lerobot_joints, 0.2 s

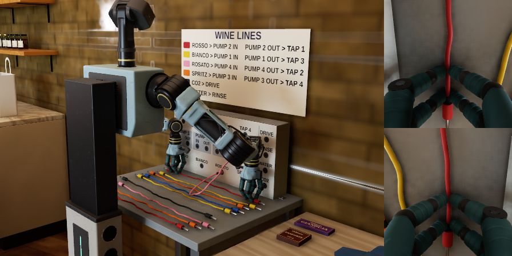R joints 31 42 -49 88 50 -83 39, 460 -254 16, 0 0 -100, 100 -9 0, 0, tips 19 -7 132, 19 9 132, -19 10 131, -19 -9 131. L joints 34 36 -53 85 49 -84 40, 473 219 16, 0 0 -100, -100 -6 0, 1, tips 19 8 132, 19 -9 132, -19 -10 131, -19 9 131. Torso joints 832. Base. Camera -872 -1325 663, 67 71 -21, 73 -68 1
{"right_j1.pos": 30.6, "right_j2.pos": 41.6, "right_j3.pos": -49.4, "right_j4.pos": 88.4, "right_j5.pos": 49.9, "right_j6.pos": -83.0, "right_j7.pos": 38.8, "right_grip.pos": 0, "right_thumb_x.pos": 18.7, "right_thumb_y.pos": -7.1, "right_thumb_z.pos": 132.2, "right_index_x.pos": 18.6, "right_index_y.pos": 9.5, "right_index_z.pos": 132.1, "right_middle_x.pos": -18.6, "right_middle_y.pos": 9.7, "right_middle_z.pos": 130.5, "right_ring_x.pos": -18.6, "right_ring_y.pos": -8.8, "right_ring_z.pos": 130.5, "left_j1.pos": 34.4, "left_j2.pos": 36.2, "left_j3.pos": -52.7, "left_j4.pos": 85.0, "left_j5.pos": 48.5, "left_j6.pos": -83.8, "left_j7.pos": 39.8, "left_grip.pos": 1, "left_thumb_x.pos": 18.8, "left_thumb_y.pos": 7.9, "left_thumb_z.pos": 131.8, "left_index_x.pos": 18.6, "left_index_y.pos": -9.4, "left_index_z.pos": 131.7, "left_middle_x.pos": -18.6, "left_middle_y.pos": -9.9, "left_middle_z.pos": 130.7, "left_ring_x.pos": -18.6, "left_ring_y.pos": 9.2, "left_ring_z.pos": 131.0, "t1.pos": 832.5, "forward.pos": 0.0, "left.pos": 0.0, "turn_left.pos": 0.0}

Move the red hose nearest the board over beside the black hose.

{"right_j1.pos": 30.9, "right_j2.pos": 41.9, "right_j3.pos": -49.2, "right_j4.pos": 89.3, "right_j5.pos": 50.1, "right_j6.pos": -83.9, "right_j7.pos": 39.2, "right_grip.pos": 0, "right_thumb_x.pos": 18.8, "right_thumb_y.pos": 7.2, "right_thumb_z.pos": 125.1, "right_index_x.pos": 18.6, "right_index_y.pos": -10.4, "right_index_z.pos": 122.0, "right_middle_x.pos": -18.6, "right_middle_y.pos": -7.0, "right_middle_z.pos": 122.9, "right_ring_x.pos": -18.6, "right_ring_y.pos": 7.5, "right_ring_z.pos": 122.8, "left_j1.pos": 34.7, "left_j2.pos": 36.5, "left_j3.pos": -52.5, "left_j4.pos": 85.8, "left_j5.pos": 48.8, "left_j6.pos": -84.8, "left_j7.pos": 40.1, "left_grip.pos": 0, "left_thumb_x.pos": 18.8, "left_thumb_y.pos": -6.0, "left_thumb_z.pos": 125.0, "left_index_x.pos": 18.6, "left_index_y.pos": 10.0, "left_index_z.pos": 122.1, "left_middle_x.pos": -18.6, "left_middle_y.pos": 7.3, "left_middle_z.pos": 122.8, "left_ring_x.pos": -18.6, "left_ring_y.pos": -8.2, "left_ring_z.pos": 122.1, "t1.pos": 832.2, "forward.pos": 0.2, "left.pos": 0.0, "turn_left.pos": 0.0}
